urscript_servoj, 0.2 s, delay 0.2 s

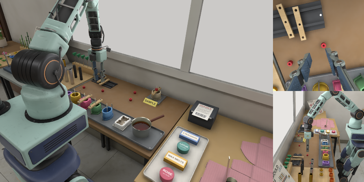R joints -14 49 19 92 -21 44 39, 508 247 96, -1 -1 -100, 7 -100 1, 39. Torso joints 421. Base. Camera -229 -519 634, 72 47 -52, 56 -83 3
servoj([-0.2466, 0.8465, 0.3318, 1.6056, -0.3676, 0.7686, 0.6779])
rq_move(183)
set_torso([0.421])
set_base([0.000, 0.000, 0.0000])

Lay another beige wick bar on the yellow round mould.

servoj([-0.3296, 1.0843, 0.3273, 1.1729, -0.3666, 0.9422, 0.6177])
set_base([0.000, 0.000, 0.0002])
